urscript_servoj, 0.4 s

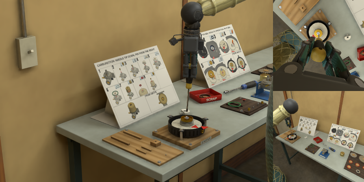R joints 136 43 53 120 -64 -73 -146, 612 -161 275, 1 0 -100, 48 -88 1, 31. Torso joints 655. Camera -315 1297 809, 60 -73 -34, -77 -63 -1
servoj([2.3666, 0.7506, 0.9190, 2.1006, -1.1128, -1.2698, -2.5468])
rq_move(184)
set_torso([0.655])

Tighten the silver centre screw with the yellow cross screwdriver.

servoj([2.3432, 0.7599, 0.9339, 2.1079, -1.1341, -1.2669, -2.6139])
rq_move(255)
